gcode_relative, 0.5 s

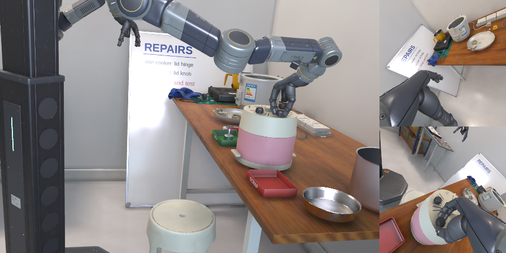R 425 -548 209, -1 1 -100, 33 94 0, 21, tips 15 30 124, 24 64 126, 6 66 125, -10 43 56, -22 42 51. L 513 217 348, 0 0 -100, -100 0 0, 96, tips 15 12 123, 23 -106 124, 6 -106 125, -10 -40 66, -21 -39 60. Base. Camera -701 -907 460, 81 51 -28, 55 -83 9

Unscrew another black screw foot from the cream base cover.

T1 G91 G1 X-1.4 Y0.3 Z3.5 A-0.6 B0.2 C-43.6 S28.5
T1 M100 (thumb) 0.0 -4.6 0.3
T1 M100 (index) 0.3 4.7 0.4
T1 M100 (middle) 0.0 2.3 0.3
T1 M100 (ring) 0.1 -0.2 1.4
T2 G91 G1 X-0.5 Y-0.3 Z0.3
